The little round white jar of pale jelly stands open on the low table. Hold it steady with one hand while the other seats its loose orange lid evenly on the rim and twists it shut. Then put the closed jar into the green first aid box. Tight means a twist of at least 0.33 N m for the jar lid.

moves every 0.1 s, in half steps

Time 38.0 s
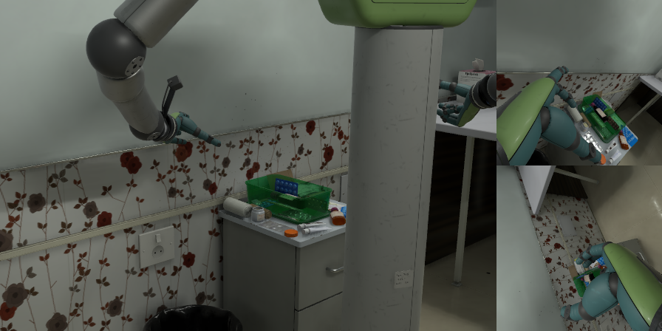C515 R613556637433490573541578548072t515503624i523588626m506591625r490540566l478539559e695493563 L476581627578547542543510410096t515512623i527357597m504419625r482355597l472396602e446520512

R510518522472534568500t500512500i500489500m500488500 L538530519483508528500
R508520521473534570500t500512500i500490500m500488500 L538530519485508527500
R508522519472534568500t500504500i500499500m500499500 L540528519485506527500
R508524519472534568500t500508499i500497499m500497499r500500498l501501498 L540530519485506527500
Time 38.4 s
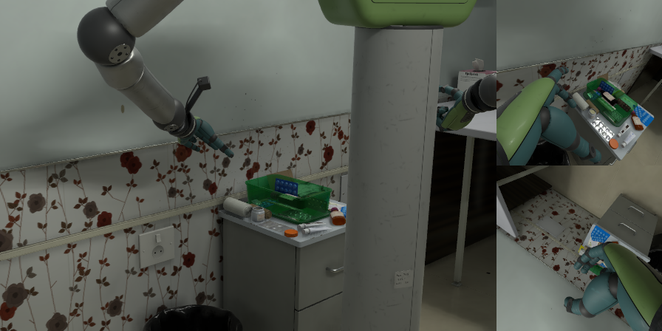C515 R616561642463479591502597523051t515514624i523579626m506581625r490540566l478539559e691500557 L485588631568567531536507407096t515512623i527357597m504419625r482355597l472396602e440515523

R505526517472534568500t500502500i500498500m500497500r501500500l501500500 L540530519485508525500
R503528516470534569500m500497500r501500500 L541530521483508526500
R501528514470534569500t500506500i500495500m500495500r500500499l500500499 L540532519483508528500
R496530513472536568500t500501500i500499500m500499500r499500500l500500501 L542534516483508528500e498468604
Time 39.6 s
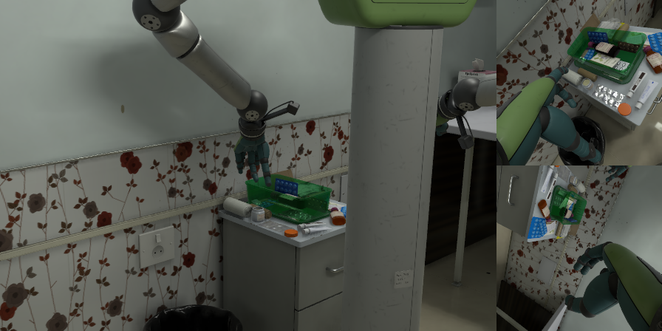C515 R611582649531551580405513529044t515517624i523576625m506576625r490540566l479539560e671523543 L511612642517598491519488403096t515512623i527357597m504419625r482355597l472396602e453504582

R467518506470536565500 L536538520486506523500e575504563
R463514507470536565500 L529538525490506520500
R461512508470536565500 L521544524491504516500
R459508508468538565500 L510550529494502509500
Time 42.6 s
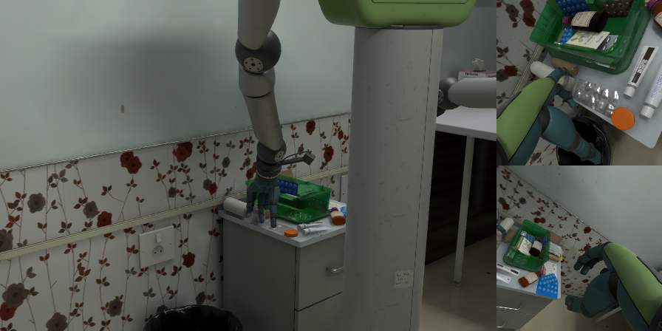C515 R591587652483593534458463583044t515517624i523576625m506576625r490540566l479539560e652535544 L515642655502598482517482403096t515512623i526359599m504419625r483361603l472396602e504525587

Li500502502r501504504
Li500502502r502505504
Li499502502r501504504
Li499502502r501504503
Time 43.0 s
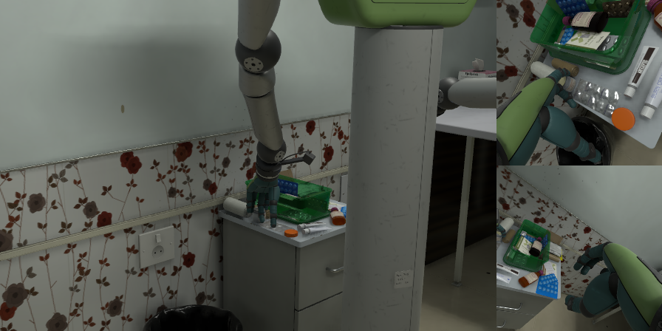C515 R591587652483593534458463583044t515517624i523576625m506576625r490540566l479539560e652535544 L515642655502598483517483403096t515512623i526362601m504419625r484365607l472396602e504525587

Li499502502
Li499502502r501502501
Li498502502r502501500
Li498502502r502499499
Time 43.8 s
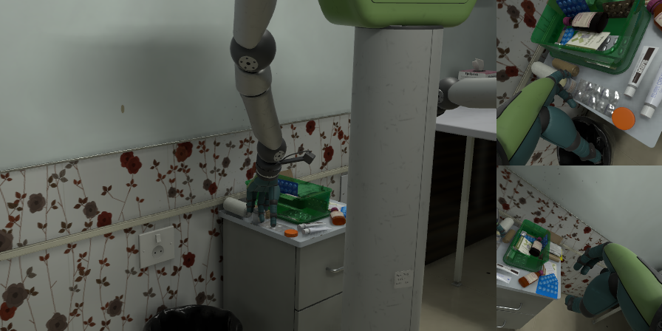C515 R591587652483593534458463583044t515517624i523576625m506576625r490540566l479539560e652535544 L515642655501598482517482403096t515512623i525364605m504419625r484366608l472396602e500525587

L500492500i497502502r503499500
Lr503498498
Li497502502
Li497502502r503498498
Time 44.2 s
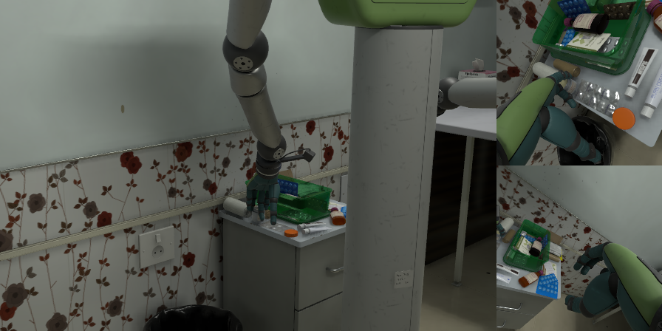C515 R591587652483593534458463583044t515517624i523576625m506576625r490540566l479539560e652535544 L514641655502598482517482403096t515512623i525366607m504419625r484365608l472396602e497525587

Lr502498498
Li498502502r502498498
Li499502502r501498498
Li500502502r500498498
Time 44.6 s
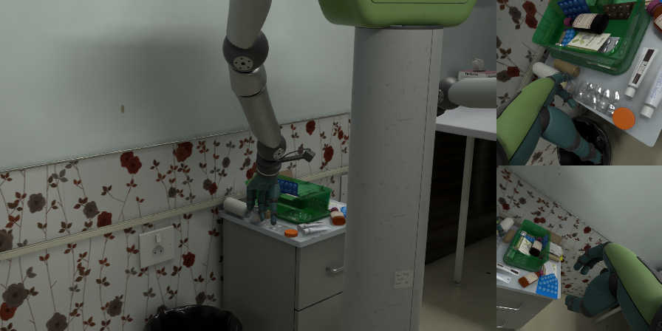C515 R591587652483593534458463583044t515517624i523576625m506576625r490540566l479539560e652535544 L515641655502598482517482403096t515512623i524369609m504419625r485363605l472396602e497525587

Li501500500r499499499
Li502497498r499501500
Li502495496r499502502
Li500497497r500503502
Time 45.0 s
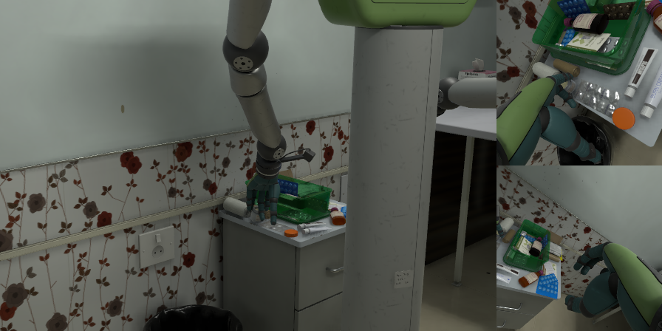C515 R591587652483593534458463583044t515517624i523576625m506576625r490540566l479539560e652535544 L515641655502598482517482403096t515512623i526366608m504419625r483363605l472396602e497525587

Li499498498
hold
Li499498498r501500501
Li499498498r502502502
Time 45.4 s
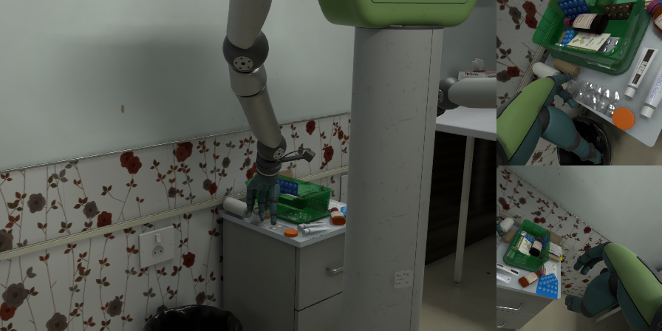C515 R591587652483593534458463583044t515517624i523576625m506576625r490540566l479539560e652535544 L515641655502598482517482403096t515512623i525367608m504419625r483365607l472396602e497525587

Lr502502502
Li498498498
Lr502500500
Lr502498498
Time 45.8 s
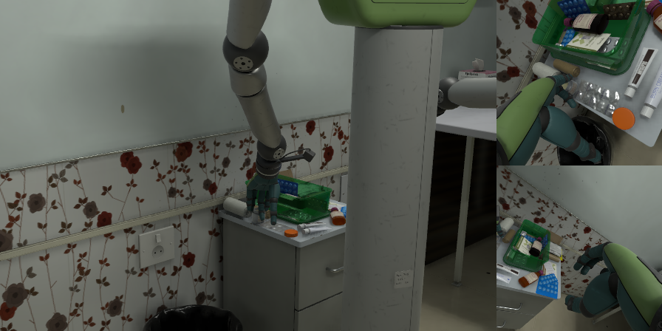C515 R591587652483593534458463583044t515517624i523576625m506576625r490540566l479539560e652535544 L515641655502598482517482403096t515512623i525368609m504419625r484367609l472396602e497525587

Lr502497497
L500496500r502496496
L500494502
L498494502r502500500
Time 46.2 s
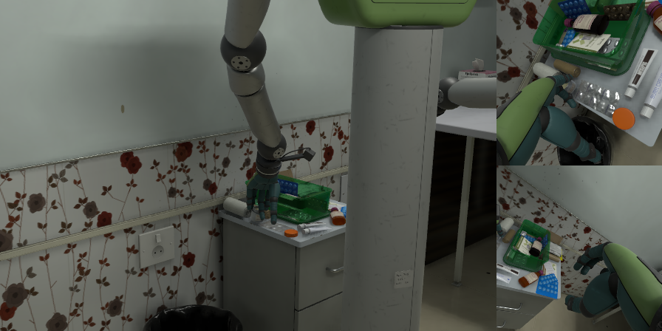C515 R591587652483593534458463583044t515517624i523576625m506576625r490540566l479539560e652535544 L515640655502598482517482403096t515512623i524368609m504419625r484362604l472396602e496524587

L500494502i499498498r501502502
L498494502i500498498
Lr500502502
L500500500i500498498r500502502
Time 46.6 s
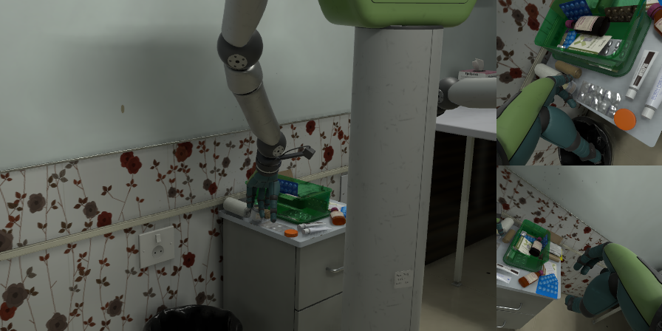C515 R591587652483593534458463583044t515517624i523576625m506576625r490540566l479539560e652535544 L514639655502598482517482403096t515512623i525369610m504419625r484364606l472396602e494524588

Lr500502502
Lr501502502
Li499498498r501501501
Lr501500500
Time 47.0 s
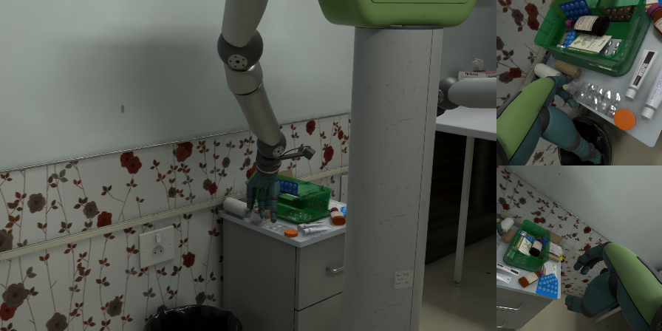C515 R591587652483593534458463583044t515517624i523576625m506576625r490540566l479539560e652535544 L515639655502598482517482403096t515512623i525370611m504419625r484367609l472396602e495524587

Lr502498498
Li499497498r502497497
Lr502496496
L502496500
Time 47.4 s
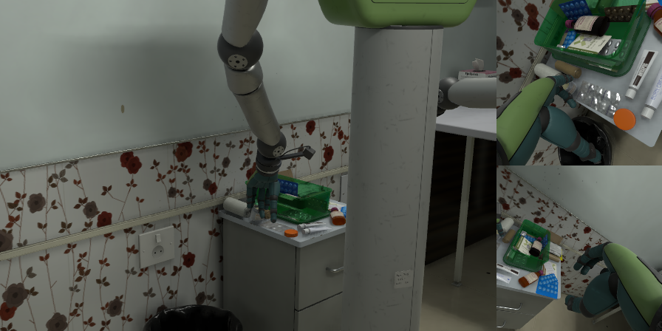C515 R591587652483593534458463583044t515517624i523576625m506576625r490540566l479539560e652535544 L515639655502598482517482403096t515512623i525369610m504419625r485363605l472396602e495524587

L504492497i499498498r501499500
L505490493i499498498r500502502
L510492490r499503503
L511496486i500498498r499506505
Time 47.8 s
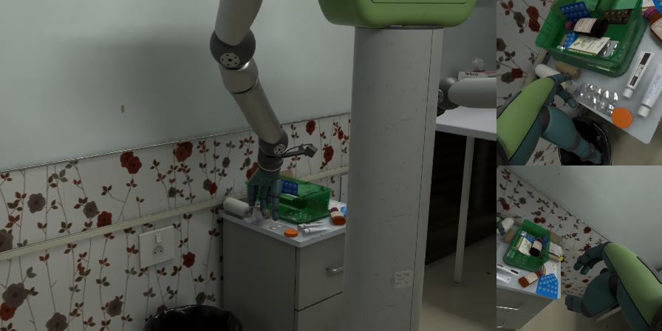C515 R591587652483593534458462583044t515517624i523576625m506576625r490540566l479539560e652535544 L516637654502598482517482403096t515512623i525367608m504419625r484364606l472396602e490523587

L517498482i500497497r500506504
L520500478i500497497r501504503
L526500477i500497498r502500500
L528500474i500501501r502495497
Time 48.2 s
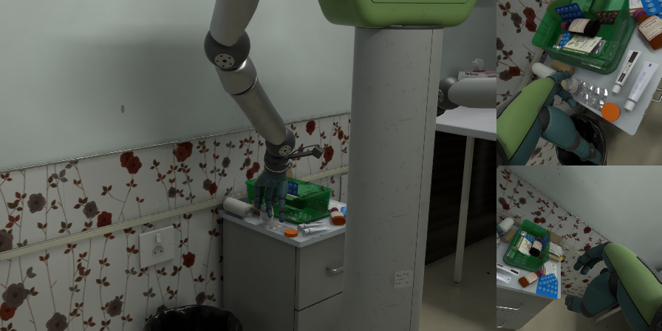C515 R591587652483593534458463583044t515517624i523576625m506576625r490540566l479539560e652535544 L520637649501598482517482403096t515512623i525364605m504419625r484369610l472396602e488524586

L528500474r502494495
L526502475i499504504r502495496
L526502475
L526502475i498502502r501499499e497502496
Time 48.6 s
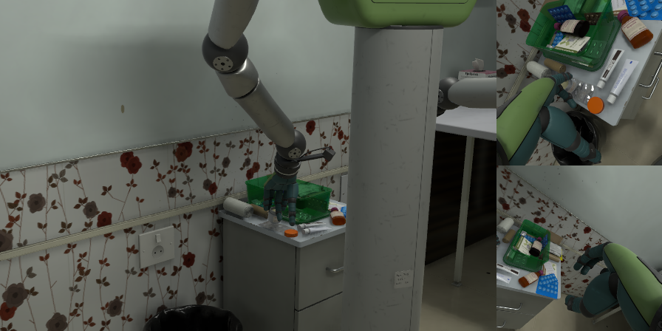C515 R591587652483593534458463583044t515517624i523576625m506576625r490540566l479539560e652535544 L526637643501598482517482403096t515512623i525367608m504419625r485362605l472396602e487525584

L526502475i498498498r500500499
L521502480i498498498r499500500
L517502482r498502502
L510502490i499498498r499505504
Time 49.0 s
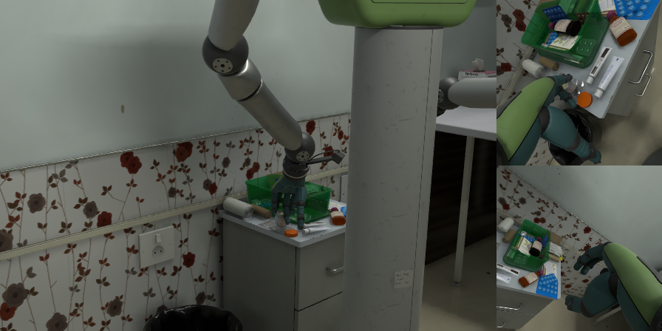C515 R591587652483593534458463583044t515517624i523576625m506576625r490540566l479539560e652535544 L531638639501598482517482403096t515512623i524368609m504419625r483363605l472396602e487526583

Lr500506505
Li501498498r501505504
Li502498498r503502502
Li502498498r504498498
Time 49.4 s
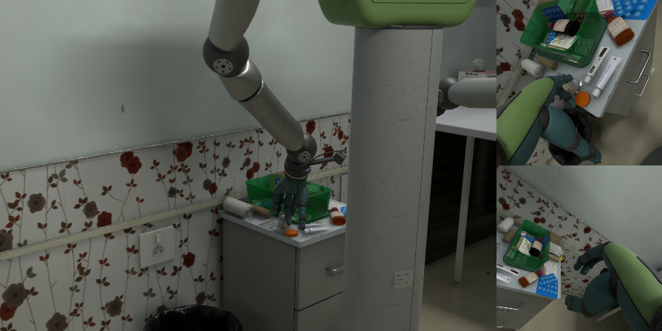C515 R591587652483593534458463583044t515517624i523576625m506576625r490540566l479539560e652535544 L531638638501598482517482403096t515512623i525369610m504419625r483369610l472396602e487526583

Li502498498r504496496
Li500498498r503496496
Li498497498r501495496
Li496497498r499497498
